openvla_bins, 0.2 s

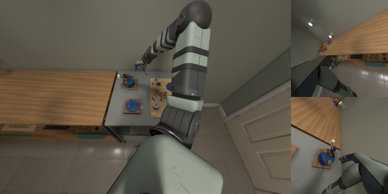R -33 -195 736, 7 56 83, -80 -47 38, 81, tips 13 -11 103, 20 89 104, 5 90 105, -9 34 56. L -533 201 239, 0 57 82, 81 48 -33, 81, tips 13 10 103, 18 -89 104, 3 -89 105, -11 -90 102. Base. Head -54 55. Camera 734, 0 -57 -82

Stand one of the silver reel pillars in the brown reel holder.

167 140 140 124 129 132 255 128 128 128 128 128 128 128 128 128 128 128 128 128 128 128 128 128 128 255 128 128 128 128 128 128 128 128 128 128 128 128 128 128 128 128 128
